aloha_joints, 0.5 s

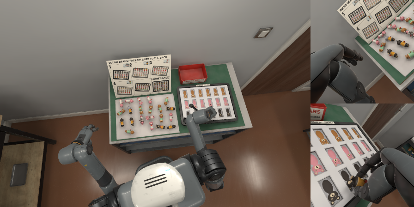R joints -27 11 5 131 -22 -95 72, 314 -450 994, 1 1 -100, 14 -99 0, 8, tips 16 29 123, 25 62 125, 6 45 63, -13 42 57. L joints -2 2 6 144 22 -109 -19, 419 249 1112, 0 -1 -100, -89 45 0, 96, tips 17 13 122, 29 -106 123, 6 -107 125, -18 -107 121. Torso joints 812. Base. Camera 129 -19 2093, 33 -13 -93, -39 -92 -1
[-0.028, 0.026, 0.106, 2.511, 0.385, -1.895, -0.330, 1.00, 0.017, 0.013, 0.122, 0.029, -0.106, 0.123, 0.006, -0.107, 0.125, -0.018, -0.107, 0.121, -0.463, 0.185, 0.080, 2.287, -0.387, -1.666, 1.255, 0.08, 0.016, 0.029, 0.123, 0.025, 0.062, 0.125, 0.006, 0.045, 0.063, -0.013, 0.042, 0.057, 0.812, 0.000, 0.000, 0.000]

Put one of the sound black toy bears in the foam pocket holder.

[-0.029, 0.026, 0.105, 2.510, 0.384, -1.893, -0.331, 1.00, 0.017, 0.013, 0.122, 0.029, -0.106, 0.123, 0.006, -0.107, 0.125, -0.018, -0.107, 0.121, -0.200, 0.203, 0.392, 2.002, -0.396, -1.869, 1.441, 0.00, 0.019, 0.039, 0.121, 0.024, 0.052, 0.122, 0.006, 0.045, 0.063, -0.013, 0.041, 0.058, 0.813, 0.000, 0.000, 0.000]
